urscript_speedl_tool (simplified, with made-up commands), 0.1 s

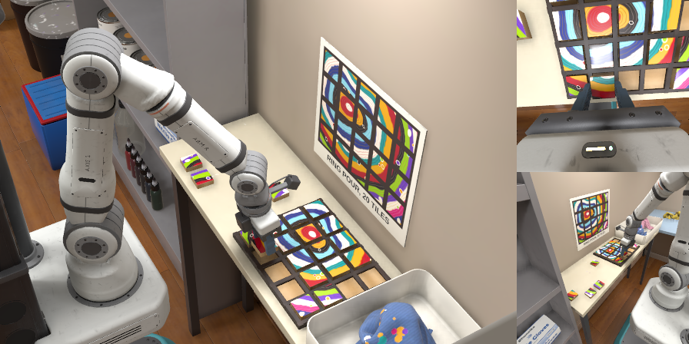R 9 1204 1089, 14 99 9, 49 1 -87, 43. Camera 2057, 0 68 74, 100 0 0

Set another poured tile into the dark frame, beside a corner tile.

speedl(in_tool([0.000, 0.000, 0.000, 0.00, 0.00, 0.00]), a=5)
rq_move(174)
